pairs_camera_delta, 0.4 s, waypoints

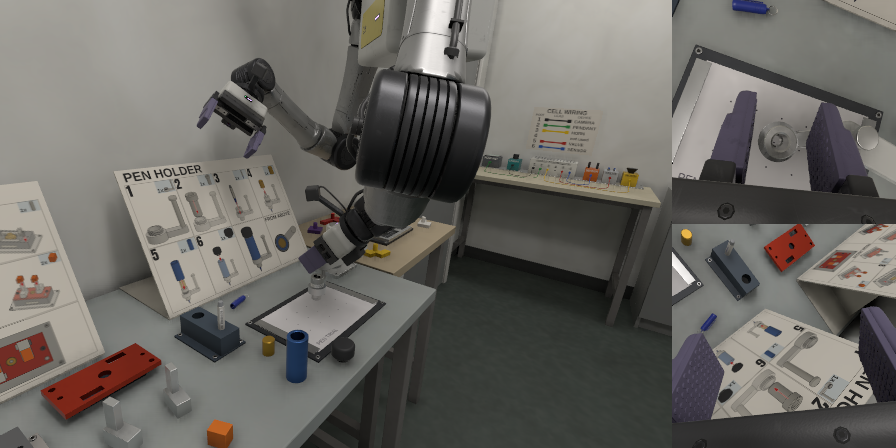R -211 -176 740, -16 83 -53, -73 -46 -50, 94. L -42 67 734, -70 53 48, 40 -27 88, 37. Base. Camera 418, 6 -95 -31

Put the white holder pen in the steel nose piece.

R: position x=+0 y=+0 z=+0 | L: position x=-67 y=-14 z=-64 rotation rx=+0.3 ry=-0.5 rz=+1.5 grip=+5 | base forward=+0 left=+0 turn_left=+0.0
